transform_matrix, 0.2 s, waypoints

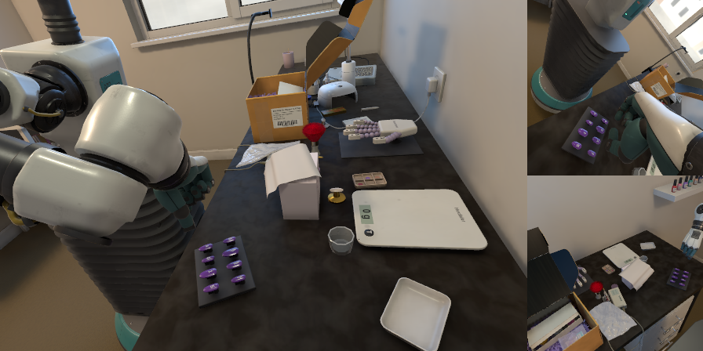R 407 -345 910, 7 4 -100, -38 92 1, 7, tips 18 31 106, 18 63 108, 6 44 74, -10 40 66, -22 39 59. Base. Camera 613 -660 1195, -19 81 -55, 98 13 -16
matrix: -0.922 -0.382 0.067 0.407 -0.380 0.924 0.040 -0.345 -0.077 0.012 -0.997 0.910; gripper: 0.007; thumb: 0.018 0.031 0.106; index: 0.018 0.063 0.108; middle: 0.006 0.044 0.074; ring: -0.010 0.040 0.066; little: -0.022 0.039 0.059
base: 0.000 0.000 0.000

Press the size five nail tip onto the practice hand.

matrix: -0.922 -0.382 0.066 0.407 -0.380 0.924 0.041 -0.345 -0.077 0.013 -0.997 0.889; index: 0.017 0.063 0.108; little: -0.021 0.039 0.059
